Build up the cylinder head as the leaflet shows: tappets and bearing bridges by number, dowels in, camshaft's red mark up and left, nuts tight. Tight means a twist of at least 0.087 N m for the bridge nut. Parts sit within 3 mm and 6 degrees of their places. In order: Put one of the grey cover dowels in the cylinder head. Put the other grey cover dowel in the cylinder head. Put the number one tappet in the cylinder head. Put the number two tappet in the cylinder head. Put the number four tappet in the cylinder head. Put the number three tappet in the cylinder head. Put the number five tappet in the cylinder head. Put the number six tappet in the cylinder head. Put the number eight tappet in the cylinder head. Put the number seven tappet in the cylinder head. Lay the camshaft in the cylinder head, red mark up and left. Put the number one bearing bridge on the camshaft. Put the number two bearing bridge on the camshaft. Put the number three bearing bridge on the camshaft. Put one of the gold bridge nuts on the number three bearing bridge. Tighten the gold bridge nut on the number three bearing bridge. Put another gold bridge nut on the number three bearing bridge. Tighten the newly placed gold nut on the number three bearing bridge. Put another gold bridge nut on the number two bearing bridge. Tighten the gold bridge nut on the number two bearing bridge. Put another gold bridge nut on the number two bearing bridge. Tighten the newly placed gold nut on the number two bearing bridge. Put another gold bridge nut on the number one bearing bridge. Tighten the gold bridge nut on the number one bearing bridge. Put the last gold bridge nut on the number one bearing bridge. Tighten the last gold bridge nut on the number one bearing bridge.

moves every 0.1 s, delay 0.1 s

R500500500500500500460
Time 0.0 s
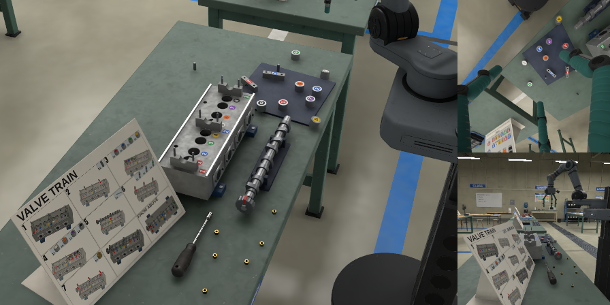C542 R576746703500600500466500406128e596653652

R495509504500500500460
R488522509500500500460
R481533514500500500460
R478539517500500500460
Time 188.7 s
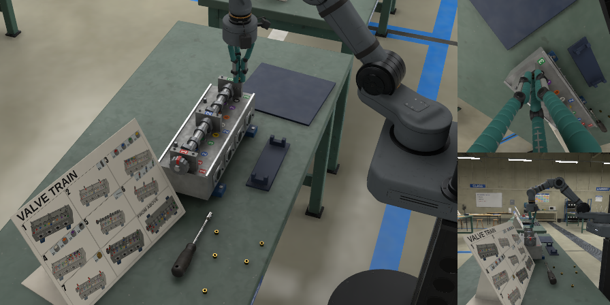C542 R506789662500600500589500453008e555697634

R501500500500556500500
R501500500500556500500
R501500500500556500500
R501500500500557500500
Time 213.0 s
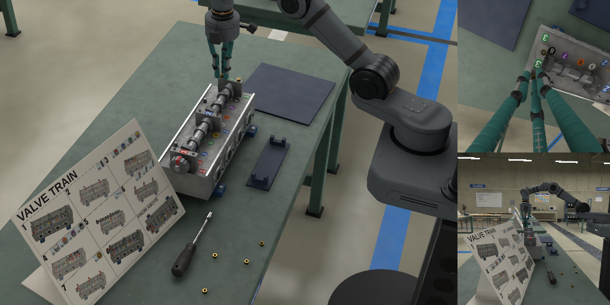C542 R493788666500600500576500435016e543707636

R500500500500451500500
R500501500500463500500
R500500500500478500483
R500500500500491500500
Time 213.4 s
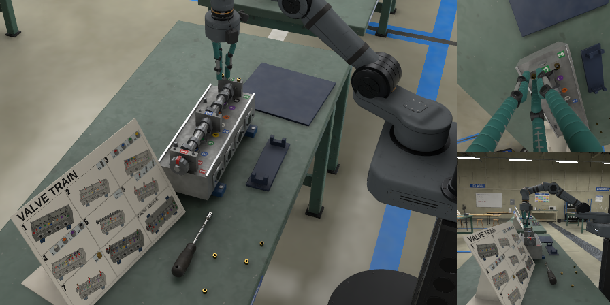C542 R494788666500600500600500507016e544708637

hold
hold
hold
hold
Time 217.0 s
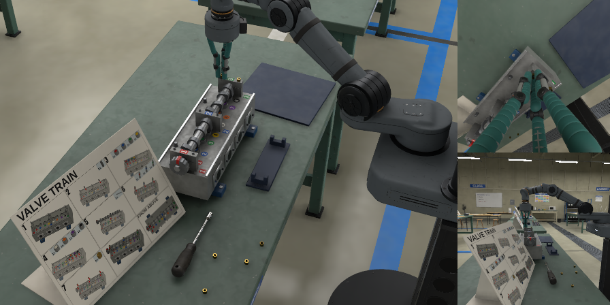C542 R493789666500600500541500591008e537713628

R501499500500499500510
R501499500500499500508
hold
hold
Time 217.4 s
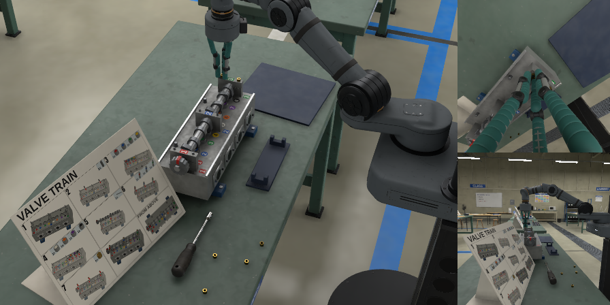C542 R494788666500600500541500591015e538713628

R499501499500498500500
R499500499500486500500
R500500500500471500500
R500500501500457500500
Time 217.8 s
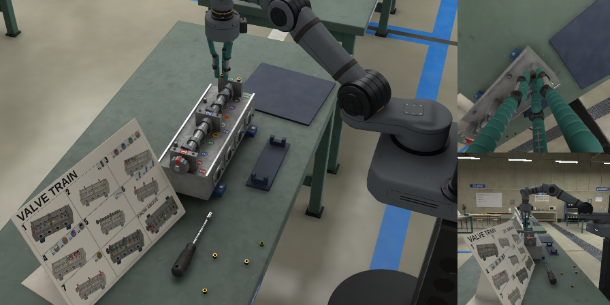C542 R493788666500600500526500597016e538712628

R500500500500448500500
R500500500500444500500
R500500500500444500500
R500500500499444500500
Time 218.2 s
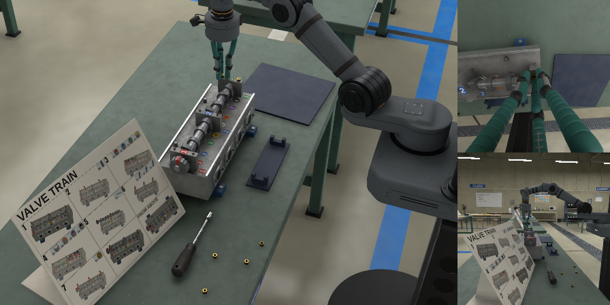C542 R493788666501600500459500591016e538710629

R500500500499444500500
R500500500500443500500
R500500499500443500500
R500500499499444500500
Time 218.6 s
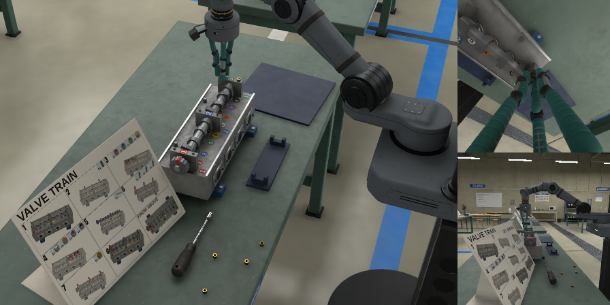C542 R493788666501600500404501527016e540708631

R500500501499444500500
R500500501499444500500
R500500500499443500500
R500500500500444500500
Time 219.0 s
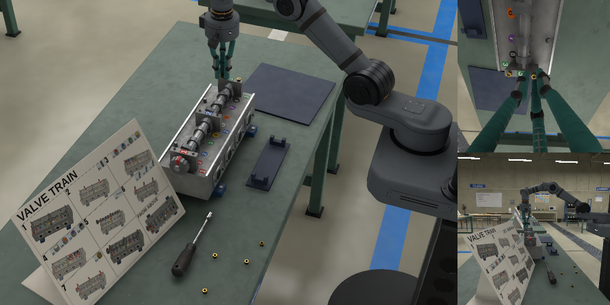C542 R493788666501600500423501436016e541707633

R500500500500444500500
R500500500499443500500
R500500500499443500500
R500500500499444500500
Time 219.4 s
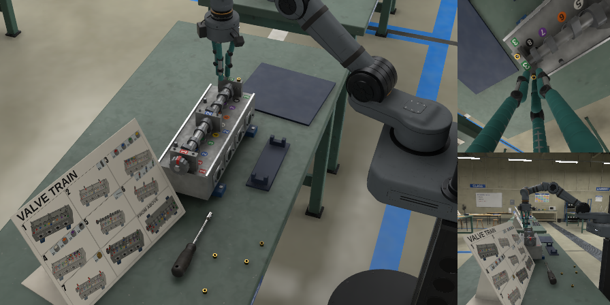C542 R493788666501600500500500400016e542707635

R500500500500444500500
R501500500500443500500
R501500500499443500500
R500500500499444500500
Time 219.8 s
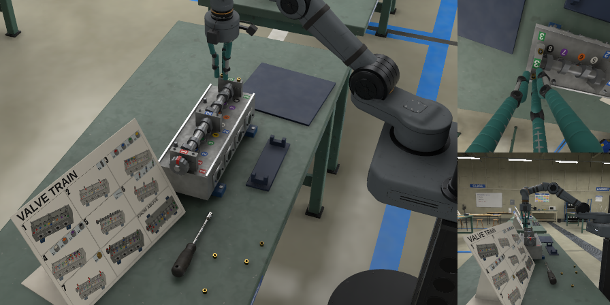C542 R494788666501600500576499436016e543708636

R500501500500446500500
R500500500500457500500
R500500500500470500483
R500500500500485500500
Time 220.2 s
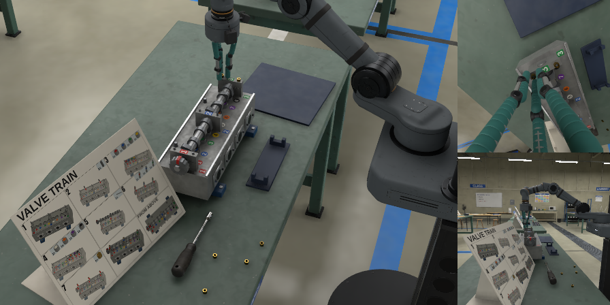C542 R494788666501600500600499502016e544708637

hold
R500500500500500500500
hold
R501500500500500500500
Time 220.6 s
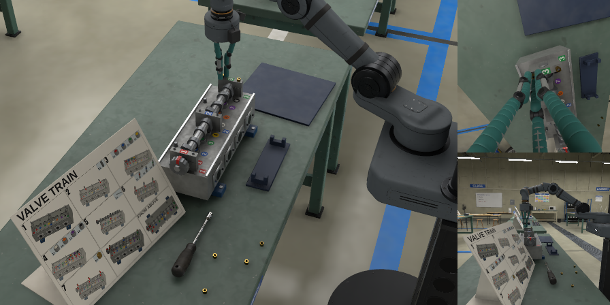C542 R493789666501600500599499511009e544708637

hold
hold
R501500500500503500500
R501500500500515500500
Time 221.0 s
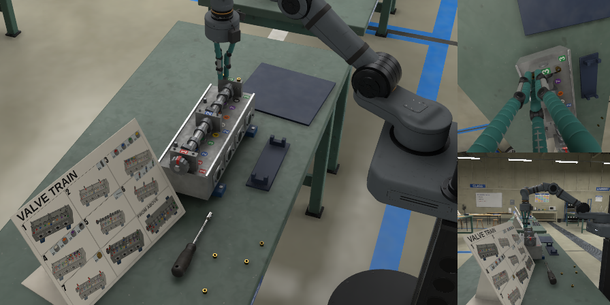C542 R493789666500600500599500510008e544708637

R501500500500529500500
R501500500500543500500
R501500500500552500500
R501500500500556500500
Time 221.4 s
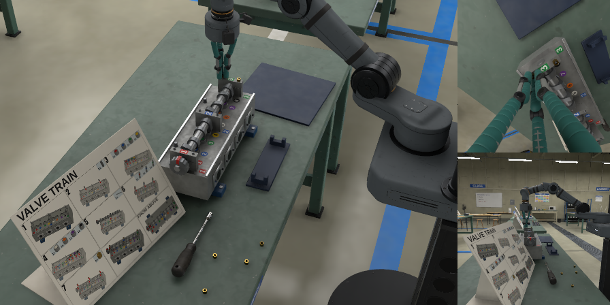C542 R493789666500600500592500460008e543707636

R501500500500557500500
R501500500500556500500
R501500500500556500500
R501500500500556500500
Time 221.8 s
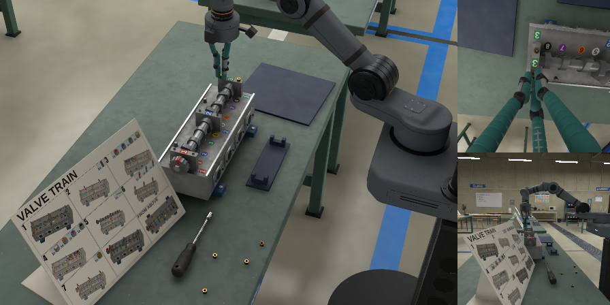C542 R493789666500600500529500404008e542707634

R501500500500557500500
R501500500500557500500
R501499500500556500500
R501500500500556500500
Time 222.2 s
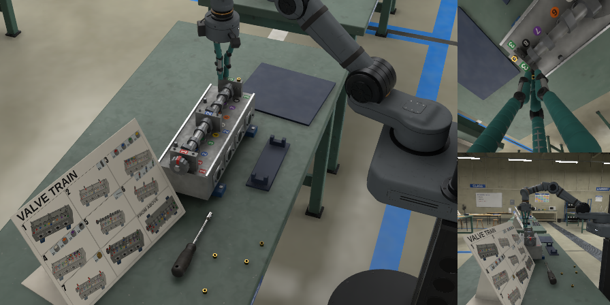C542 R493789666500600500446500416008e541707633

R501500500500557500500
R501500500500557500500
R501500500500557500500
R501500500500556500500
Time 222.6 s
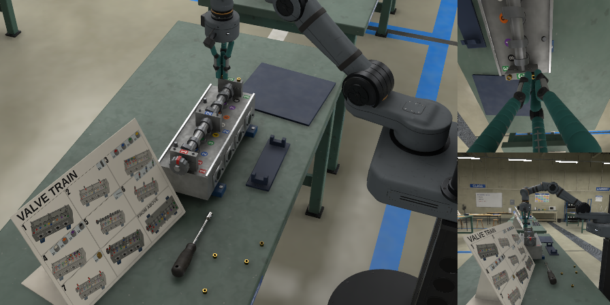C542 R493789666500600500401500488008e540708631

R501500500500556500500
R501500500500556499500
R501500500500556499500
R501500500501557500500
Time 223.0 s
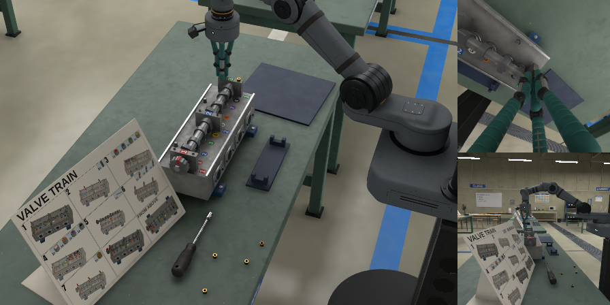C542 R493789666501600499426501567008e539709630

R501500500501557500500
R501499500500556499500
R501499500500554499500
R501499500500544500500
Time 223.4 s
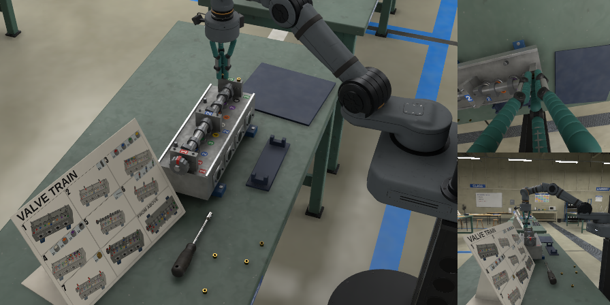C542 R493789666501600499503501600008e538712628

R501499500501530500500
R501499500501515499500
hold
R501499500500500500500
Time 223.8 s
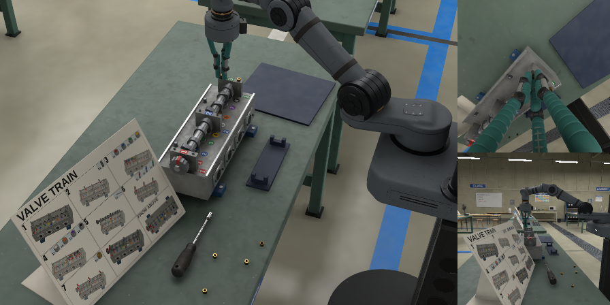C542 R493789666501600500541500591008e537712628

hold
hold
R501499500500500500510
R501499500500500500508
hold
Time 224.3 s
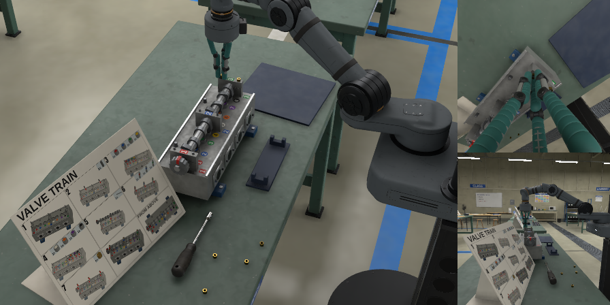C542 R493789666501600500541500591010e537712628

hold
R500501500500497500500
R500501500500485500500
R500500500500471500500
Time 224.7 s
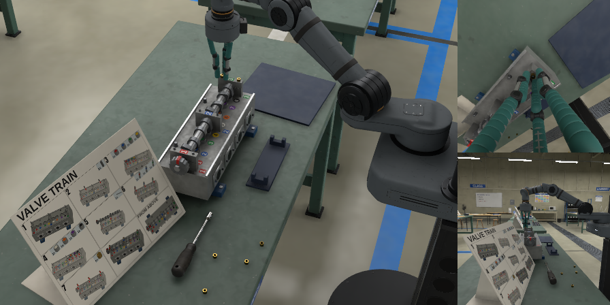C542 R494789666501600500532500595016e538712628

R499500500500458500500
R499500499499448500500
R500499500499444500500
R500500501500443500500
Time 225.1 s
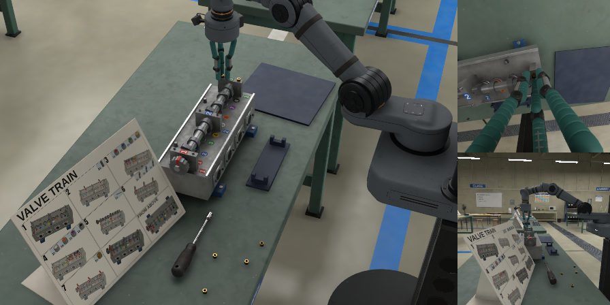C542 R493789666501600500459501591016e539710629

R500500500500444500500
R500500499499444500500
R500500500499443500500
R500500501500444501500
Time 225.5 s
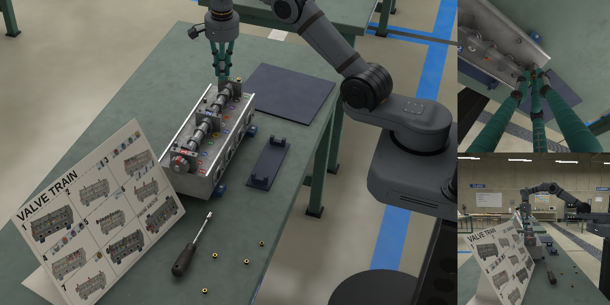C542 R493789666501600500407501538016e539708631

R500500500500444501500
R500500499499444500500
R500500500499444499500
R501500501500444500500
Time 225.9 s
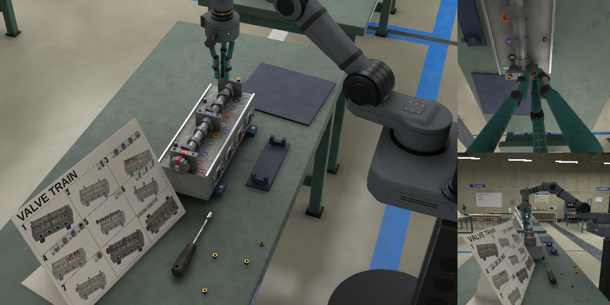C542 R493789666501600500417501445016e541707633

R500500500500443500500
R500500499499443500500
R500500500499443500500
R500500501500444500500
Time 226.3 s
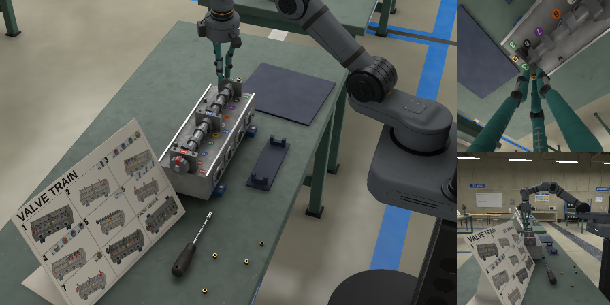C542 R493789666501600500489500401016e542707634

R500500500500444500500
R500500499499444500500
R500500500499443500500
R500500501500443500500
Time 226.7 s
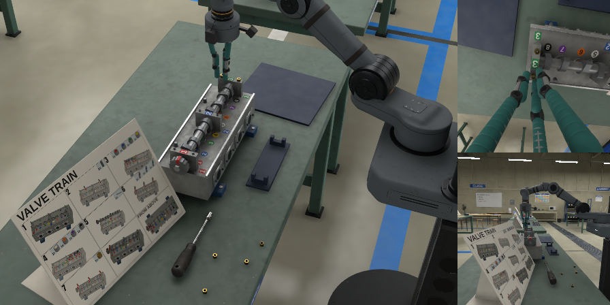C542 R493789666500600499569499427016e543708636

R500500500500443500500
R500500500500446500500
R500501500500457500500
R500501500500471500483
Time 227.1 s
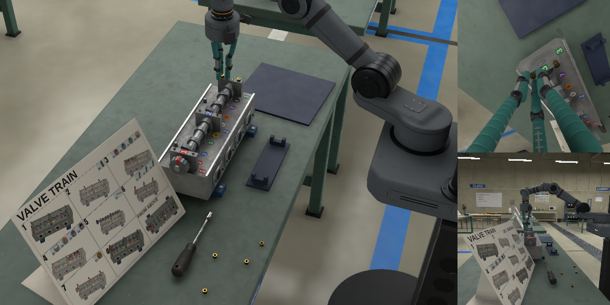C542 R493789666501600500600499491016e544708636

R500500499500485500500
R500499500500495500500
hold
R501500500
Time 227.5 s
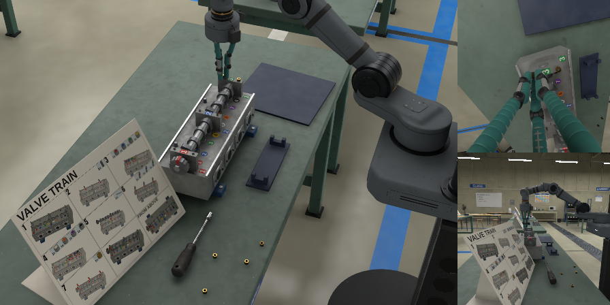C542 R493789666500600500599500511009e544708637

hold
hold
hold
R501500500500503500500
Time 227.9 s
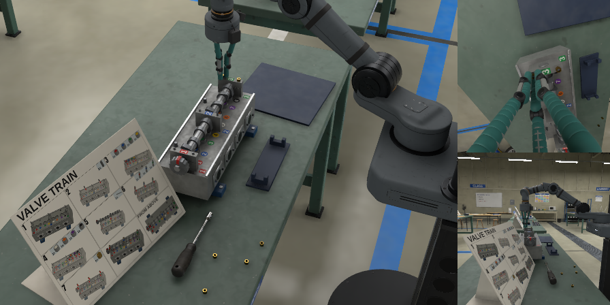C542 R493789666500600500599500511008e544708637

R501500500500515499500
R501500500500529499500
R501500500500542500500
R501500500500551500500
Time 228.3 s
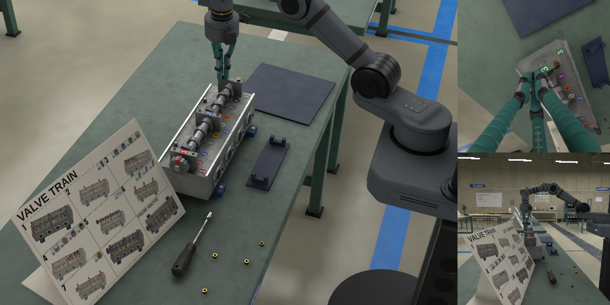C542 R493789666501600500595499470008e543708636

R501500500500555500500
R501500500500556500500
R501500500500556500500
R501500500500556499500
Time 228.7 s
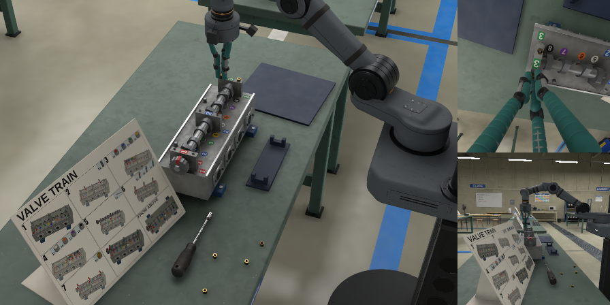C542 R493789666500600500540500408008e543707635

R501499500500556499500
R501499500500556500500
R501499500501556500500
R501499500501556500500
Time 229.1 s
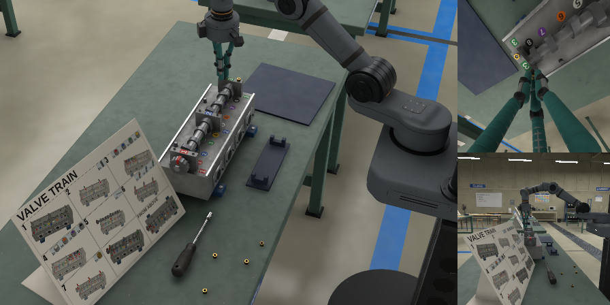C542 R493789666501600500457500410008e541707634

R501499500500556500500
R501500500500556500500
R501500500500557500500
R501500500501557500500
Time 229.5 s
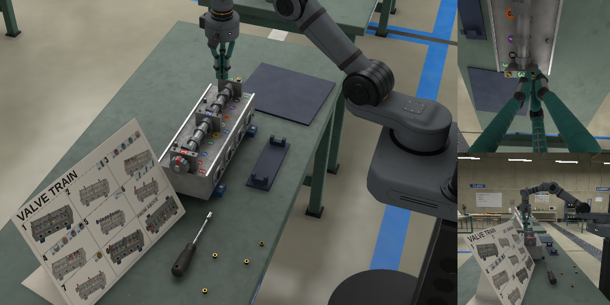C542 R493789666500600499407500464008e541707632

R501499500501556499500
R501499500500556499500
R501499500500556500500
R501499500501556500500
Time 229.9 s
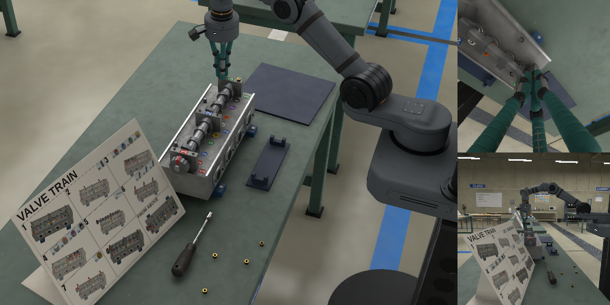C542 R493789666501600499412501548008e539709631

R501499500501556500500
R501499500501556500500
R501499500500556500500
R501499500500554499500
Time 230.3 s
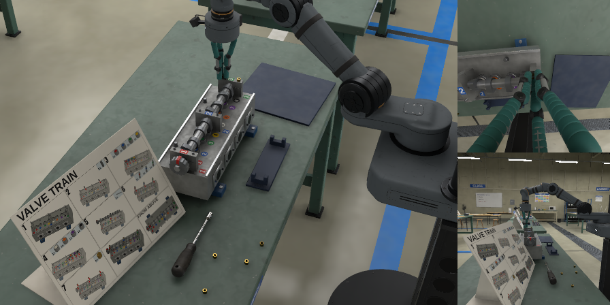C542 R493789666500600500489500599009e538711628

R501499500500544499500
R501499500500531500500
R502500500500517500500
hold
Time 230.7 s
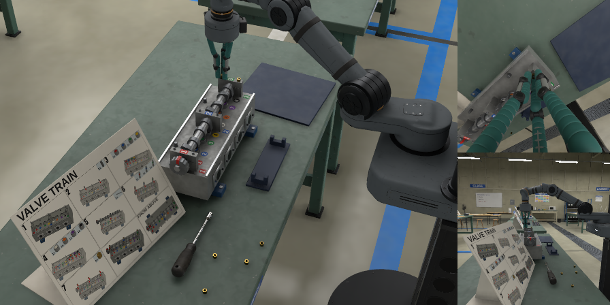C542 R493789666500600499535500594010e538712628

hold
R501500500500501500510
hold
hold
